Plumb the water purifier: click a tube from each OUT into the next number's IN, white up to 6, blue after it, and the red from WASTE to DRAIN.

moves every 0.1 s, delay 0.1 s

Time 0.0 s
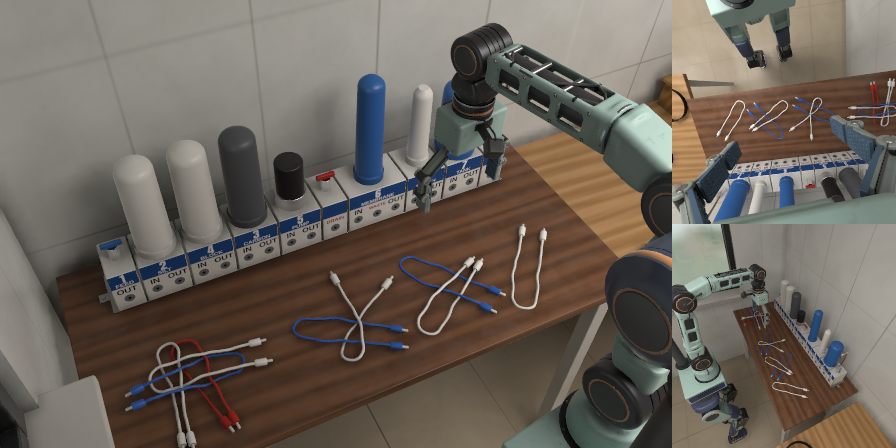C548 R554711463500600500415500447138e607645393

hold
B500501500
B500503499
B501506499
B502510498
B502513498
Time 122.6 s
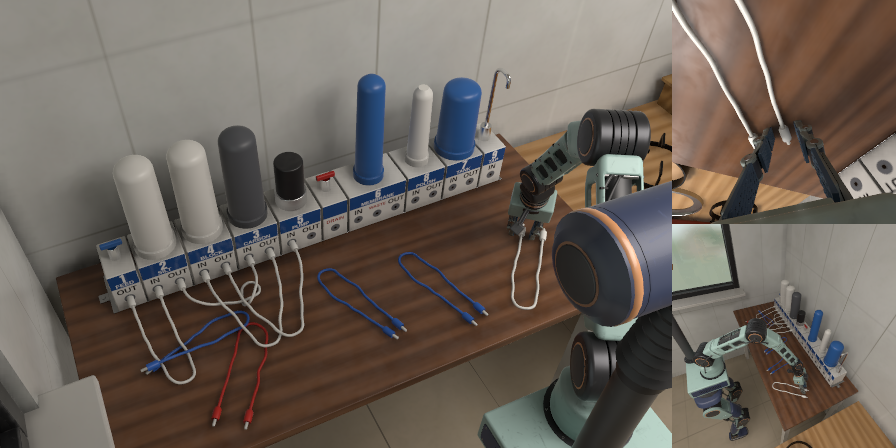C548 R616820538510595530405500531037e613683465

hold
hold
R500503499500500500500
hold
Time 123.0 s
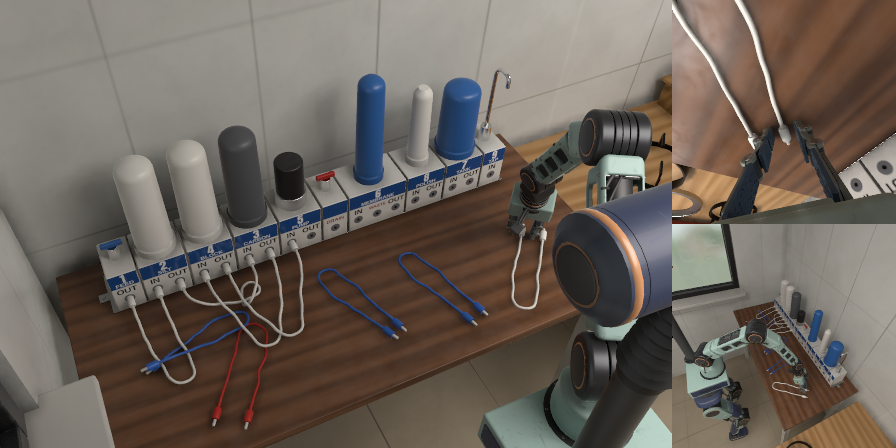C548 R616820538509595529405500531036e613683465

hold
R500502500
R500501500500500500490
R500501499500500500490
R500501499500500500466
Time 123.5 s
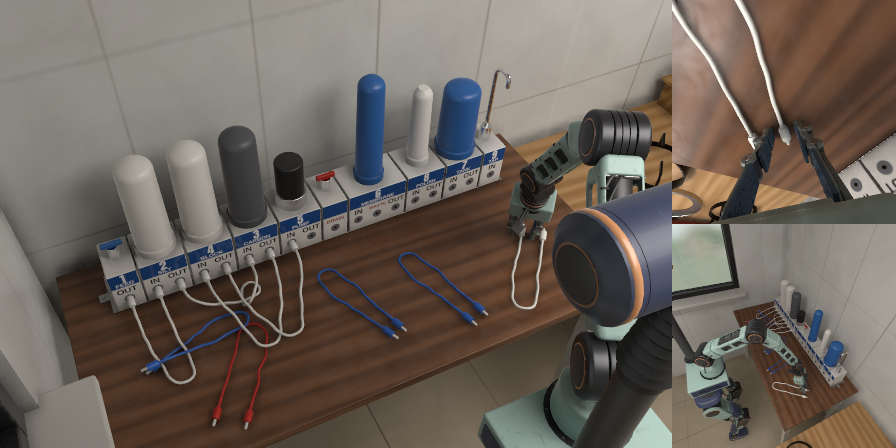C548 R616820538509595529405500531030e613683465

hold
hold
hold
hold
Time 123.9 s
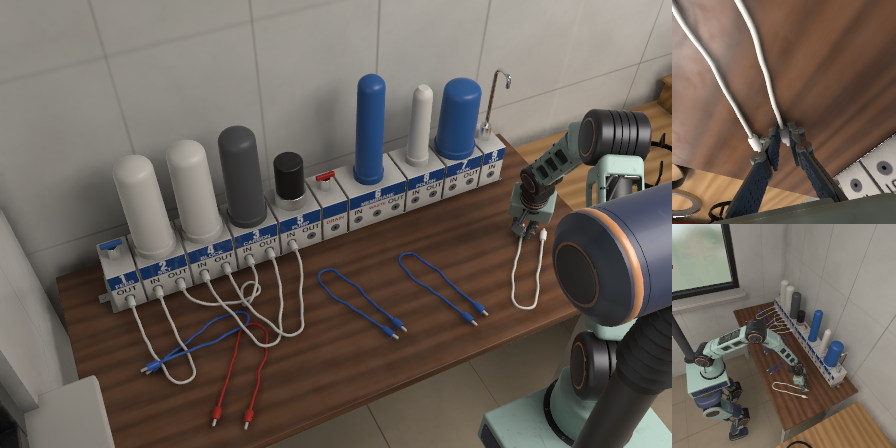C548 R616820538509595529405500531015e613683465

hold
hold
hold
R500487500
R499472500e510484487
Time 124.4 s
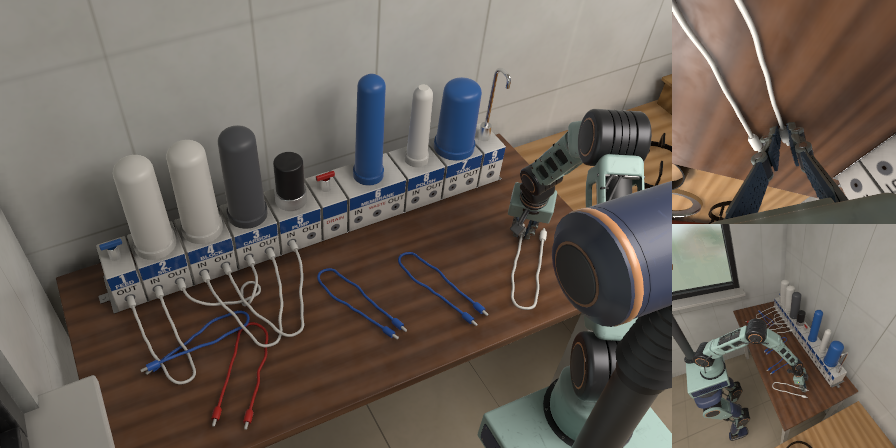C548 R616820537509595529405500531014e613681464

R497457500e512476480
R494446499499499500500
R490439498499497500500
R488435497500496500500
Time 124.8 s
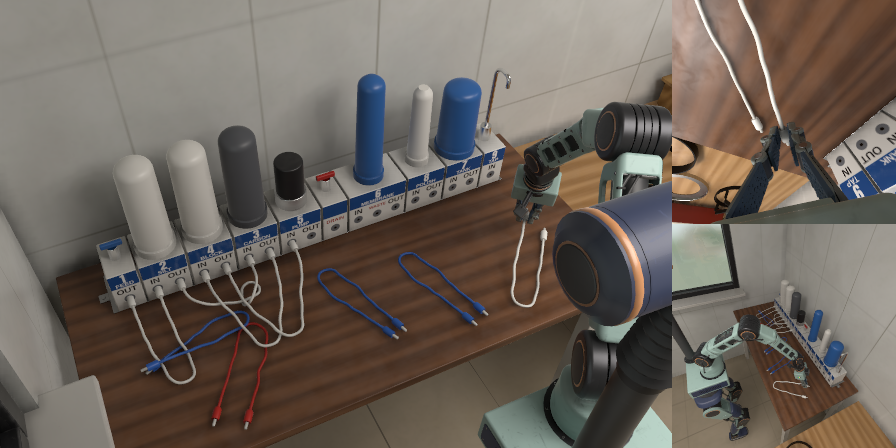C548 R614799537509595529404500530014e617669453

R487434497500495500500
R487435497499494500500
R488436498499494500500
R489434499500493500500
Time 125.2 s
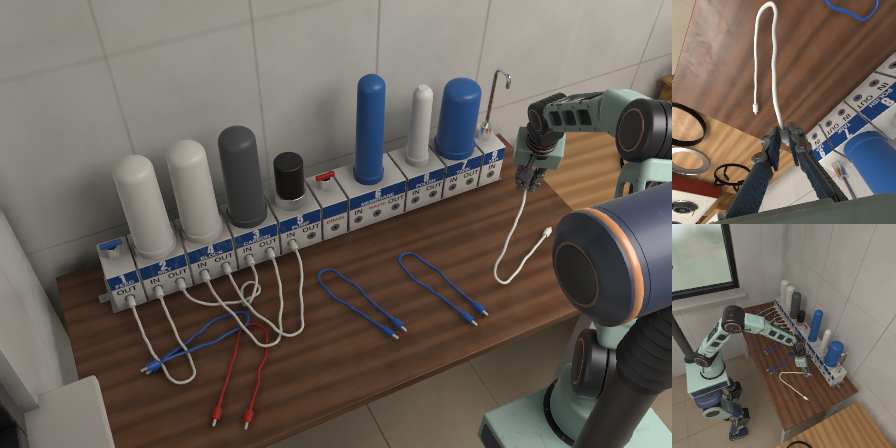C548 R609771536507595530402500522014e617659439

R491433498500493500500
R493434498499494500500e502490480
R494434500499493500500
R494433500500493500500
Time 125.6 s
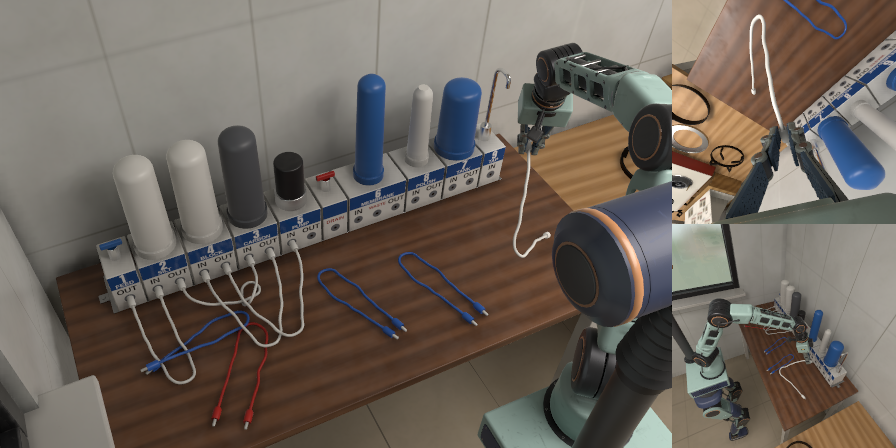C548 R605741535504595530401501512014e617653429

R489436496500493500500
R482438493500493500500
R468448487500493500500
R456462481500494500500
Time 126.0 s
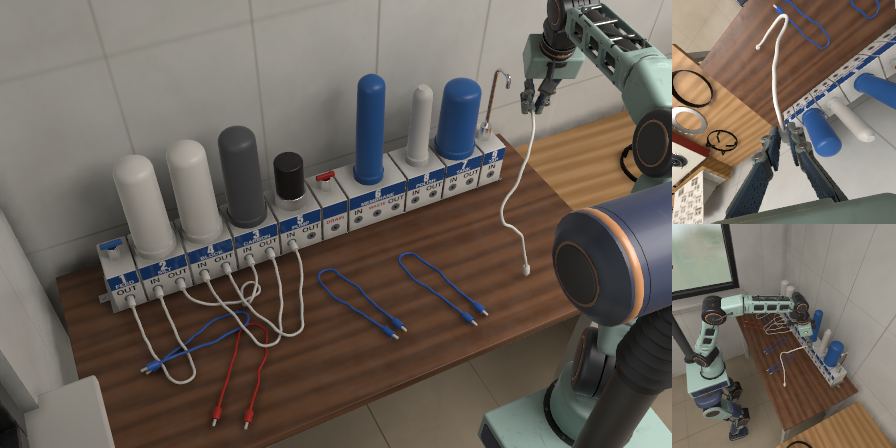C548 R599713533501595531400500501014e614651424

R445479475500494500500
R440494473500493500500
R440504473500493500500
R441508473499493501500
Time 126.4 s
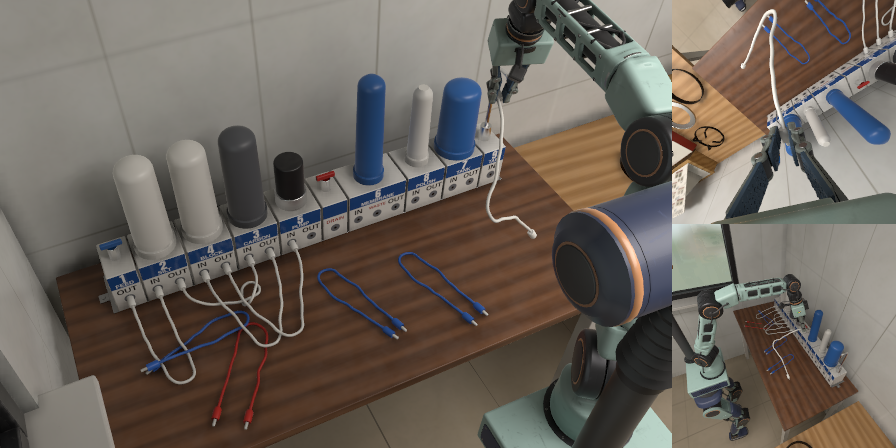C548 R574706523498595531400501491014e607649419

R442509472499493501500
R440508472500493501500e492501500
R440508472500493501500
R441510472499493500500
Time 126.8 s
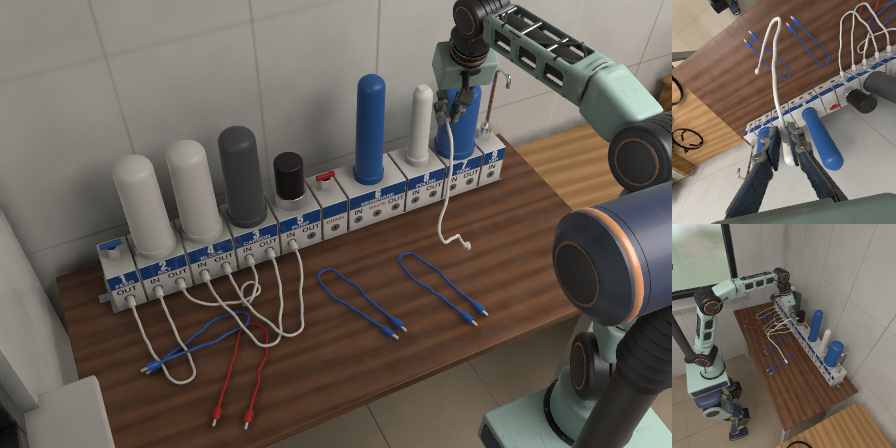C548 R548710511495595531402501481014e603649418

R440513474499493500500
R440518476500493501500
R445528481500493501500
R453539487500493501500
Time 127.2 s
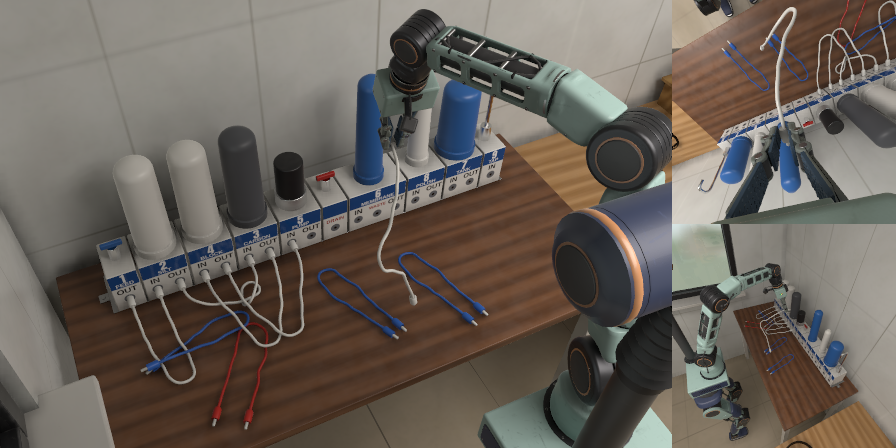C548 R522717500492595530404501471014e595652425

R463551497500493501500
R473559505500494501500
R481563510500495501500e488517527
R486565513500496501500e488519528
